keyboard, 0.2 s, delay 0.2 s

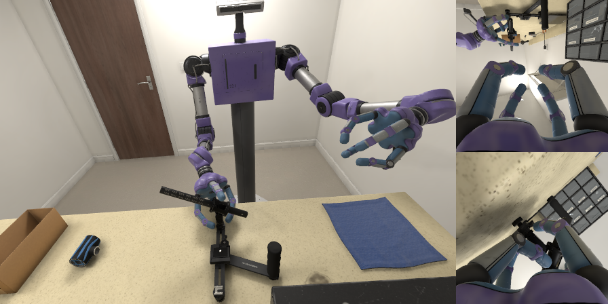R -63 555 458, 33 34 -88, 12 -94 -32, 87, tips 0 34 121, 17 0 179, 0 140 161, -37 0 179. L 312 310 461, -91 24 -33, 41 61 -67, 46, tips 0 33 179, 33 0 179, 0 -33 179, -33 0 179. Camera 600, -4 53 85, 100 8 0

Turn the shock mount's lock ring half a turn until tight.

R> a1 w1 q6
